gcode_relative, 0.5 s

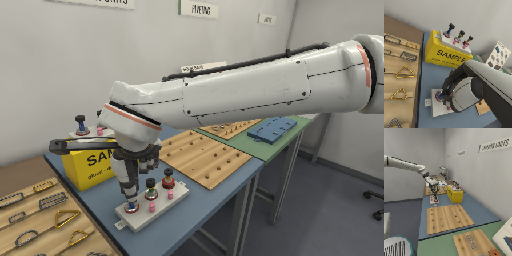R 671 48 69, 1 1 -100, 66 -75 0, 14, tips 16 48 175, 34 82 177, 8 83 177, -14 61 79, -31 59 72. Camera 369 363 441, 37 -83 -42, -90 -43 5

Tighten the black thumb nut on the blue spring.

G91 G1 X1.1 Y0.4 Z0.2 A-0.3 B0.2 C-13.0 S0.5
M100 (thumb) -1.6 -1.7 0.7
M100 (middle) 0.4 -0.9 -0.8
